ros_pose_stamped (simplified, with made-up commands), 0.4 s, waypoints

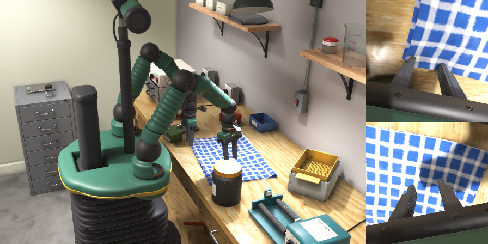R 473 -138 976, 8 -5 -100, -96 -29 -6, 42. L 405 196 915, 0 0 -100, -14 -99 0, 45. Base. Camera -355 -1655 1964, 33 84 -42, 93 -36 0
right_pose: {position: {x: 0.4733, y: -0.1383, z: 0.9760}, orientation: {x: -0.801, y: 0.597, z: -0.045, w: 0.003}}
right_gripper: {position: 0.0420}
left_pose: {position: {x: 0.4046, y: 0.1959, z: 0.9146}, orientation: {x: -0.997, y: 0.071, z: 0.000, w: 0.002}}
left_gripper: {position: 0.0446}
base: {forward: 0.0000, left: 0.0000, turn_left: 0.000}

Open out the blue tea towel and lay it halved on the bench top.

right_pose: {position: {x: 0.5420, y: -0.0949, z: 0.9823}, orientation: {x: -0.893, y: 0.441, z: -0.091, w: 0.011}}
left_pose: {position: {x: 0.4105, y: 0.2072, z: 0.9227}, orientation: {x: -0.997, y: 0.071, z: 0.003, w: -0.010}}
base: {forward: 0.0001, left: 0.0001, turn_left: 0.000}
